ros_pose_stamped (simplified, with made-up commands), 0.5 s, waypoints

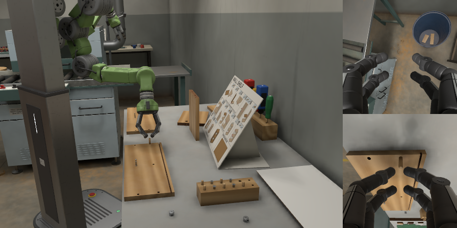R 86 -480 66, -28 -31 -91, 76 -64 -2, 13, tips 18 -15 146, 18 14 146, -18 14 146, -18 -14 146. L 598 290 413, 49 9 -87, -45 -83 -34, 40, tips 18 28 147, 18 -28 147, -18 -27 147, -18 28 147. Base. Camera -747 -1374 553, 70 64 -31, 67 -74 -3
right_pose: {position: {x: 0.0859, y: -0.4796, z: 0.0655}, orientation: {x: 0.885, y: 0.413, z: -0.200, w: 0.084}}
right_gripper: {position: 0.0127}
right_thumb: {thumb_x: 0.0182, thumb_y: -0.0146, thumb_z: 0.1464}
right_index: {index_x: 0.0184, index_y: 0.0141, index_z: 0.1459}
right_middle: {middle_x: -0.0184, middle_y: 0.0138, middle_z: 0.1460}
right_ring: {ring_x: -0.0184, ring_y: -0.0136, ring_z: 0.1456}
left_pose: {position: {x: 0.5977, y: 0.2902, z: 0.4126}, orientation: {x: -0.927, y: 0.272, z: -0.230, w: 0.114}}
left_gripper: {position: 0.0395}
left_thumb: {thumb_x: 0.0184, thumb_y: 0.0278, thumb_z: 0.1467}
left_index: {index_x: 0.0184, index_y: -0.0277, index_z: 0.1465}
left_middle: {middle_x: -0.0184, middle_y: -0.0275, middle_z: 0.1466}
left_ring: {ring_x: -0.0184, ring_y: 0.0277, ring_z: 0.1466}
base: {forward: 0.0000, left: 0.0000, turn_left: 0.000}

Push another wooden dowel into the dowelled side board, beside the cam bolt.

right_pose: {position: {x: 0.0756, y: -0.4713, z: 0.0659}, orientation: {x: 0.885, y: 0.413, z: -0.200, w: 0.083}}
right_gripper: {position: 0.0141}
right_thumb: {thumb_x: 0.0182, thumb_y: -0.0157, thumb_z: 0.1460}
right_index: {index_x: 0.0184, index_y: 0.0143, index_z: 0.1460}
right_middle: {middle_x: -0.0184, middle_y: 0.0157, middle_z: 0.1465}
right_ring: {ring_x: -0.0184, ring_y: -0.0150, ring_z: 0.1463}
left_pose: {position: {x: 0.5976, y: 0.2905, z: 0.4125}, orientation: {x: -0.927, y: 0.272, z: -0.230, w: 0.114}}
